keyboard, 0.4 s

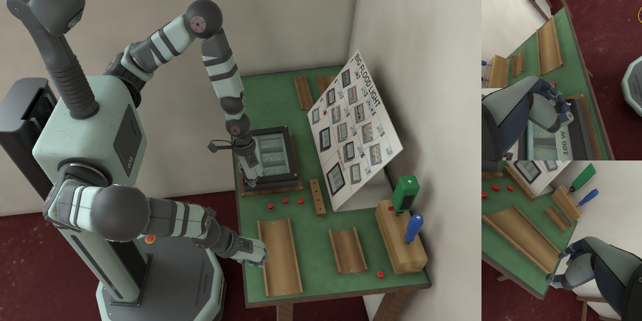R -47 978 480, 0 100 1, 100 0 2, 23, tips 12 14 104, 13 64 105, 5 37 62, -9 34 55. L -63 1027 771, -18 96 23, -54 -29 79, 0, tips 14 -28 90, 16 -45 92, 5 -37 54, -8 -36 48. Base. Camera 1869, -6 77 64, 100 8 0

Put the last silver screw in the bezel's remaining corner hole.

L> f2 x1
